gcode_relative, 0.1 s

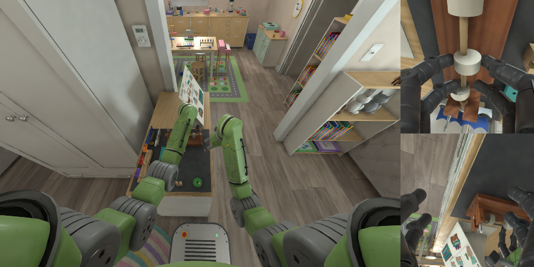R 526 -76 147, 31 13 -94, -38 93 0, 100, tips 18 -58 147, 18 58 147, -18 58 147, -18 -58 147. L 646 124 75, 19 25 -95, -98 -1 -20, 28, tips 18 22 147, 18 -22 147, -18 -17 145, -18 16 145. Base. Camera 122 -10 754, 62 2 -78, 2 -100 -1

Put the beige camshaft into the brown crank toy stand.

T1 G91 G1 X0.0 Y0.0 Z0.0 A0.0 B0.0 C0.0 S100.1
T2 G91 G1 X0.1 Y0.3 Z-0.4 A0.0 B0.0 C0.0 S12.8
T2 M100 (thumb) 0.0 -3.2 -0.8
T2 M100 (index) 0.0 2.8 -1.0
T2 M100 (middle) 0.0 2.7 -0.9
T2 M100 (ring) 0.0 -2.7 -0.9
